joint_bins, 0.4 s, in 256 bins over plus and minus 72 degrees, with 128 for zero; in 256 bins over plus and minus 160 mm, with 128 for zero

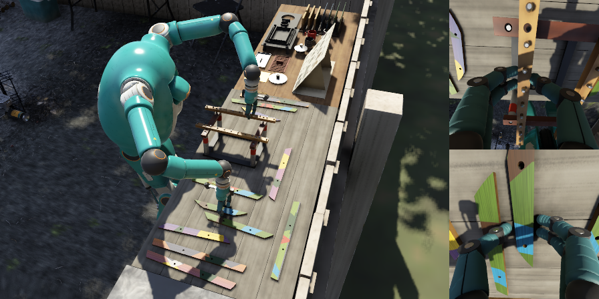R joints 47 81 -65 103 75 -62 -39, 378 -419 738, -1 -4 -100, 24 97 -4, 38, tips 0 -28 145, 12 27 146, -12 27 147. L joints 109 35 -99 88 -75 69 -35, 472 23 904, -2 0 -100, -26 -96 0, 13, tips 0 16 145, 12 -15 146, -12 -15 146. Torso joints 470. Base. Camera 504 -1520 2134, -7 72 -69, 100 8 -2

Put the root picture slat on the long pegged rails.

128 128 128 128 128 128 128 75 128 128 128 128 127 128 128 126 128 128 127 128 127 128 129 128 0 128 128 128 128 128 128 128 128 128 128 128 128 128
